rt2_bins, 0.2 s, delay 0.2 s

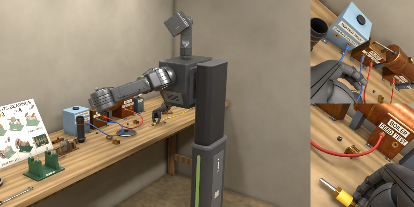R 423 -247 18, 6 14 -99, 100 -1 5, 7, tips 12 25 105, 20 46 105, 6 43 106, -8 34 56, -18 33 50. L 466 151 221, -1 -99 -11, -79 -6 61, 47, tips 13 -10 105, 20 -69 106, 6 -69 105, -8 -34 55, -18 -33 50. Base. Camera -978 1661 838, 57 -77 -28, -80 -59 1

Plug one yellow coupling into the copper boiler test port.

0 145 133 154 130 140 104 255 128 130 127 128 127 127 128 127 128 128 128 127 129 128 127 128 128 128 128 128 128 107 128 128 128 128 128 128 128 128 128 128 128 128 128 128 128 128 128 128
